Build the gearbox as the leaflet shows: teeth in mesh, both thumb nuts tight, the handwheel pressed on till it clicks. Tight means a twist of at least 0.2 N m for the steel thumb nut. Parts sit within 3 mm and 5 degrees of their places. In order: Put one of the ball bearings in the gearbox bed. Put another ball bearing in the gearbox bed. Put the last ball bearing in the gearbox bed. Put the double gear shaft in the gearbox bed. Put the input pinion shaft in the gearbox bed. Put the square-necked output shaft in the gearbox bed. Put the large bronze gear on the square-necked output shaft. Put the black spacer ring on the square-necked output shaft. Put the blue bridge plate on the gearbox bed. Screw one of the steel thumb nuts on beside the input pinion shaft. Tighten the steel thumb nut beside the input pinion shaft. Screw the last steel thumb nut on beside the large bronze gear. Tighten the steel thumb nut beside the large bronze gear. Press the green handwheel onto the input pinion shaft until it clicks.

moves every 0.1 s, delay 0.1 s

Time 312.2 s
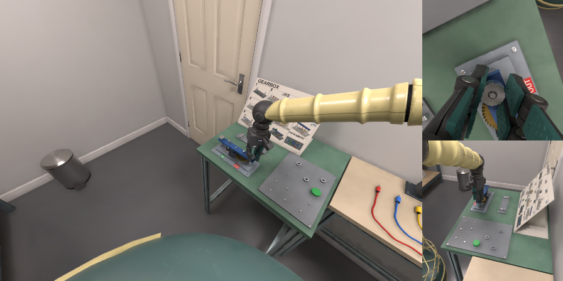C544 R546639370500600499401500512022e618526291

R498500500500551501500e486481500
R498500500500551501500
R498500500500551501500e483479500
R498500500500550501500
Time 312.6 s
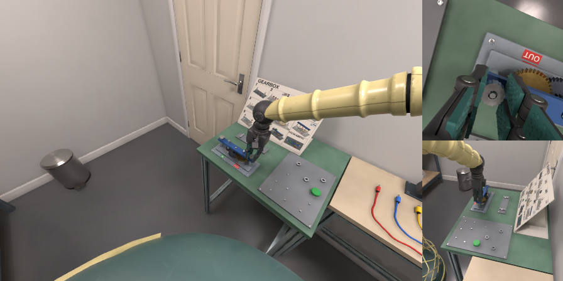C544 R546639370499600499437500578022e611517292

R498500500500543501500e482482500
R498500500500535501500
R498500500500527500500e488489500
R498500500500520500500
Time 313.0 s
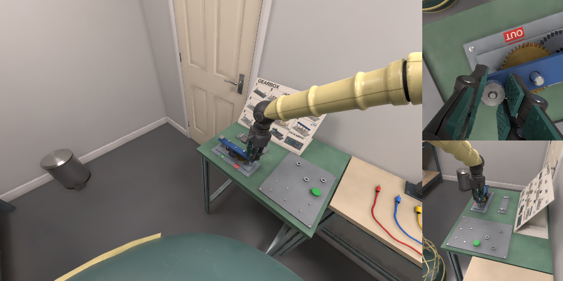C544 R546639370499600500493500600022e604509291

R498500500500512501500
hold
hold
R498500500500507500500
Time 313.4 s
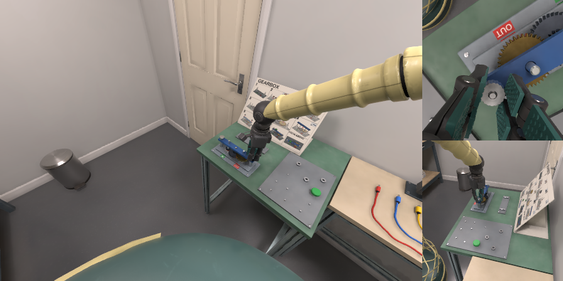C544 R546639370499600500507500600022e602508291

R498500500500514500500
R498500500500517501500e492494500
R498500500500517501500
R498500500500511501500
